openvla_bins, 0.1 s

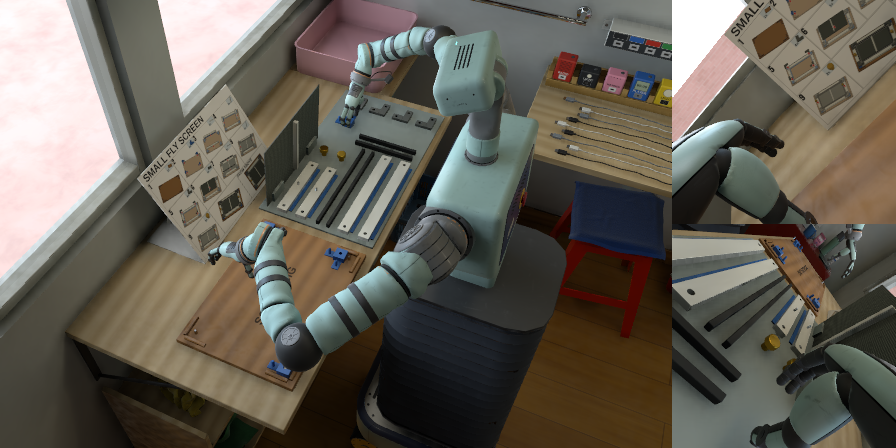R 49 -332 2034, -9 62 78, -50 65 -57, 46, tips 13 10 105, 18 68 105, 3 69 105. L -252 105 1581, -9 62 78, 91 38 -20, 81, tips 13 10 103, 18 -89 104, 3 -90 105. Base. Camera 1384, 0 -66 -75

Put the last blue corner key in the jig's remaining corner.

128 128 129 127 128 128 146 128 128 128 128 128 128 128 128 128 128 127 128 127 128 128 255 128 128 128 128 128 128 128 128 128 135 116 128
